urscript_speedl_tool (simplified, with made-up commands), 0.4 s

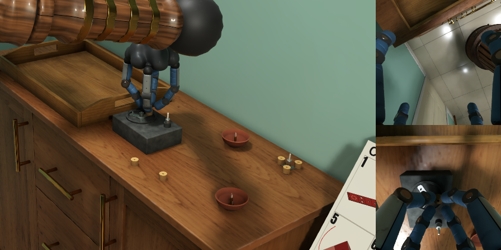R -48 676 1437, 0 100 0, 99 0 -10, 22, tips 0 -21 178, 20 0 178, 0 21 178, -21 0 179. L -575 394 1620, 6 100 1, 85 -4 -53, 195, tips 0 110 179, 110 0 179, 0 -110 179, -110 0 179. Camera 758, 3 45 89, 100 -7 0

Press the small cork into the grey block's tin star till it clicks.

right: speedl(in_tool([-0.001, 0.000, -0.005, 0.00, 0.00, 0.00]), a=5)
right: rq_move(228)
right: set_thumb([0.000, 0.005, 0.000])
right: set_index([-0.006, 0.000, 0.000])
right: set_middle([0.000, -0.007, 0.002])
right: set_ring([0.004, 0.000, 0.000])
left: speedl(in_tool([0.000, 0.000, 0.000, 0.00, 0.00, 0.00]), a=5)
left: rq_move(0)
left: set_thumb([0.000, 0.000, 0.000])
left: set_index([0.000, 0.000, 0.000])
left: set_middle([0.000, 0.000, 0.000])
left: set_ring([0.000, 0.000, 0.000])
